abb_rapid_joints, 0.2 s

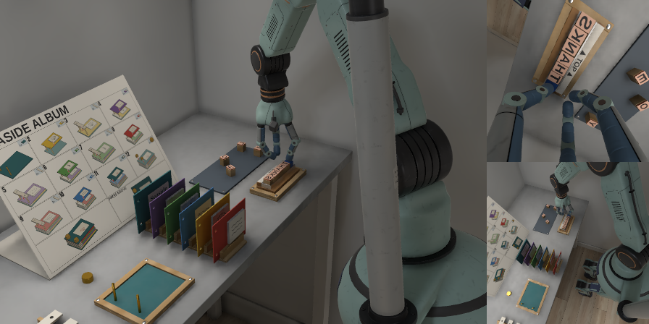R joints 27 25 110 3 40 -32, 373 -215 53, -7 -1 -100, 100 5 -7, 22, tips 0 -34 149, 9 5 147, -10 6 146. Torso joints 242. Base. Camera -342 894 779, 52 -70 -49, -81 -58 -2
MoveAbsJ [27.2,24.8,110.0,2.7,40.2,-31.9], vmax, fine, tool0;
g_MoveTo 22.1;
Set_thumb [0.0,-34.3,149.0];
Set_index [9.4,5.3,146.6];
Set_middle [-10.4,6.1,146.3];
Set_torso [241.7];
Set_base [0.0,0.0,0.0];

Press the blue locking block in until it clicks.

MoveAbsJ [27.5,24.6,111.1,3.7,38.3,-33.2], vmax, fine, tool0;
g_MoveTo 24.0;
Set_thumb [0.0,-37.1,150.3];
Set_index [8.8,5.4,146.6];
Set_middle [-10.4,6.2,146.3];
Set_base [0.3,-0.1,0.0];
